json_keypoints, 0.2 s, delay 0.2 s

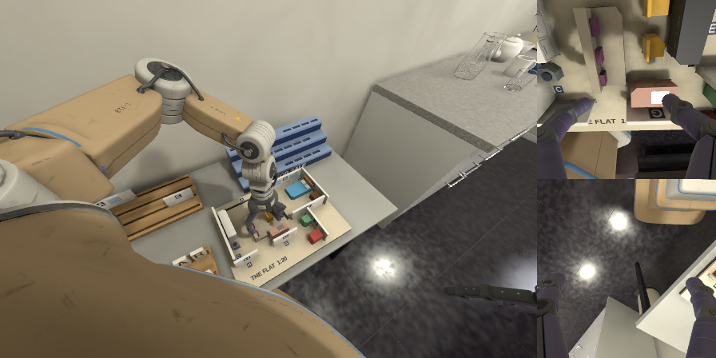R 281 -303 279, 0 0 -100, 0 100 0, 126, tips 0 -74 146, 0 74 147. L 308 167 97, -11 -13 -99, 84 -54 -2, 76, tips 0 47 146, 0 -46 147. Base. Head 29 52. Camera 84 35 663, 54 30 -79, 48 -88 0
{"right": {"points": [281.5, -302.5, 399.4, 281.3, -375.8, 279.6, 281.3, -229.7, 279.2], "thumb": [0.0, -74.4, 146.1], "index": [0.0, 73.7, 146.7]}, "left": {"points": [320.8, 182.2, 215.4, 348.4, 140.6, 96.2, 267.4, 192.5, 98.1], "thumb": [0.0, 46.7, 146.0], "index": [0.0, -46.0, 146.5]}, "base": [0.0, 0.0, 0.000], "head": [0.498, 0.902]}

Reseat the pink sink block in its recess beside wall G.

{"right": {"points": [281.7, -302.9, 399.3, 281.3, -376.1, 279.5, 281.3, -230.0, 279.2], "index": [0.0, 73.6, 146.8]}, "left": {"points": [346.7, 153.8, 198.9, 371.5, 105.8, 81.3, 290.1, 158.0, 82.6], "thumb": [0.0, 47.7, 145.6], "index": [0.0, -46.3, 146.5]}, "head": [0.495, 0.903]}
